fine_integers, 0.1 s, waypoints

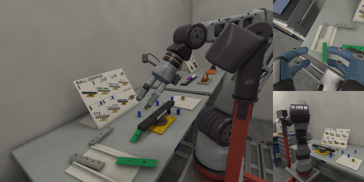R 507 239 243, 41 50 -77, 48 -83 -29, 46, tips 18 -32 132, 18 30 131, -18 30 130, -18 -30 131. Base. Camera 254 590 424, 59 -75 -30, -80 -60 -8
50714,23942,24333,-25467,-5569,-7423,4629,1842,-3208,13211,1842,3020,13064,-1842,3012,13012,-1842,-3025,13065,0,0,0

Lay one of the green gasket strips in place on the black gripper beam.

50713,23936,18850,-25500,-5614,-7462,4648,1842,-3047,13049,1842,3141,13018,-1842,3159,13039,-1842,-3144,13019,-5,22,-1
